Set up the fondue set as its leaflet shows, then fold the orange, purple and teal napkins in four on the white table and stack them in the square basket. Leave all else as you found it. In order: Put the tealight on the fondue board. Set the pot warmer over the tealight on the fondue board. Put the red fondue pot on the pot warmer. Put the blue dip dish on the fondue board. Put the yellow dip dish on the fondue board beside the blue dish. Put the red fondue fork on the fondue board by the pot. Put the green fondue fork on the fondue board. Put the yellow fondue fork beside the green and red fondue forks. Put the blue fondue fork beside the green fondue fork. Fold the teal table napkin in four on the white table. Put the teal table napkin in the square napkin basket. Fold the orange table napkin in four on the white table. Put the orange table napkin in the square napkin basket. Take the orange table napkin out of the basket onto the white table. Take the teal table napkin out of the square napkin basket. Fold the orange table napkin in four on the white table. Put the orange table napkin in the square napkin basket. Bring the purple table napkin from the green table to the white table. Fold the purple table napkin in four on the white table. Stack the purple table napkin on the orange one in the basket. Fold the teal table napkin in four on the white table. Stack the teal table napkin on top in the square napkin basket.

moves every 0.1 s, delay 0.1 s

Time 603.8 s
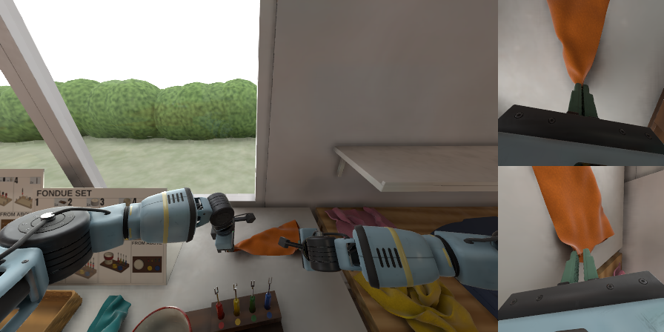C528 R547632345504577564498436577010e611559282 L485632344510598515502515401002e418559294 E500529

hold
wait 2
R498502502
R496505503
R494506504
R494506504
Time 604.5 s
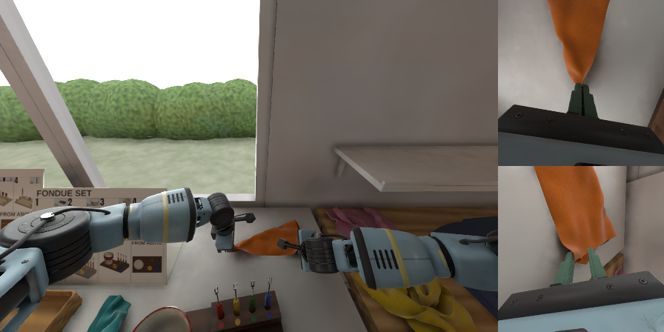C528 R546634345504577564498436577026e610560282 L485632344510598515502515401002e418559294 E500529

hold
hold
hold
R500499501500500500495
R500497502500500500490
R500496503
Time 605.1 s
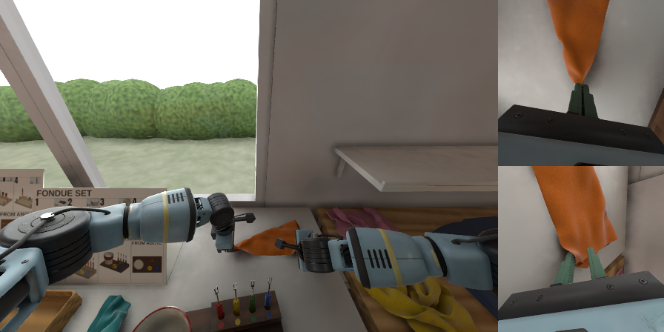C528 R545634346504577564498436577018e608561283 L485632344510598515502515401002e418559294 E500529

R500497503
R500498502
hold
hold
hold
R498501501500500500507
